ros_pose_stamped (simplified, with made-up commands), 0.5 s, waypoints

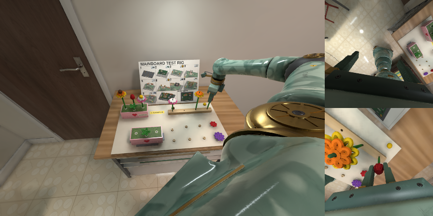R 321 -631 127, -3 -3 -100, 25 -97 2, 26. L 454 190 445, 0 0 -100, 0 -100 0, 110. Base. Camera 116 -53 606, 52 -45 -73, -65 -76 0
right_pose: {position: {x: 0.3207, y: -0.6313, z: 0.1269}, orientation: {x: 0.992, y: 0.126, z: -0.019, w: 0.012}}
right_gripper: {position: 0.0261}
left_pose: {position: {x: 0.4545, y: 0.1897, z: 0.4450}, orientation: {x: -1.000, y: 0.000, z: 0.000, w: 0.000}}
left_gripper: {position: 0.1100}
base: {forward: 0.0000, left: 0.0000, turn_left: 0.000}

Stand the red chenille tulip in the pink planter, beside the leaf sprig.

right_pose: {position: {x: 0.3212, y: -0.6138, z: 0.1752}, orientation: {x: 0.992, y: 0.126, z: -0.019, w: 0.012}}
right_gripper: {position: 0.0227}
left_pose: {position: {x: 0.4546, y: 0.1899, z: 0.4449}, orientation: {x: -1.000, y: 0.000, z: 0.000, w: 0.000}}
base: {forward: 0.0001, left: 0.0000, turn_left: 0.000}
